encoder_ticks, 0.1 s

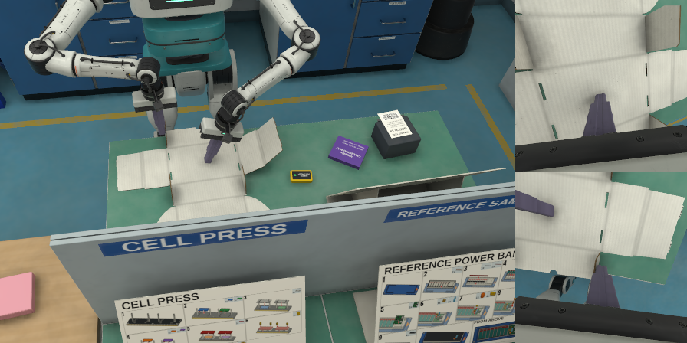R joints 77 38 -91 116 77 -86 78, 379 -122 65, 0 2 -100, 1 -100 -2, 0. L joints 73 25 -92 85 86 -62 58, 485 17 15, 1 -34 -94, 0 -94 34, 0. Torso joints 399. Base. Camera 1465 -46 1272, -58 14 -81, 19 98 3
2926,2477,1015,3363,2929,1072,2933,0,2877,2331,1002,3010,3023,1342,2706,0,399,0,0,2048

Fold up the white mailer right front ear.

2894,2494,1032,3365,2922,1134,2915,0,2867,2325,996,2996,3019,1348,2701,0,397,0,0,2048
